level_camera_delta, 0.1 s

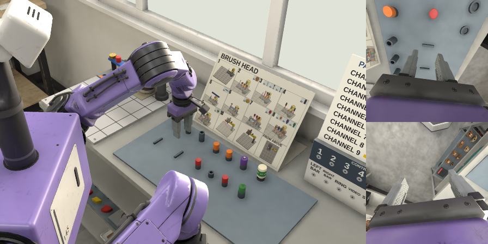R -4 668 402, 0 100 0, 3 0 100, 94. L 0 875 1085, 0 100 0, -73 0 -68, 41. Base. Camera 1001, 0 61 79, 100 0 0

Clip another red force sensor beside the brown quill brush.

R500500500 L522525474500500500500 B500500500
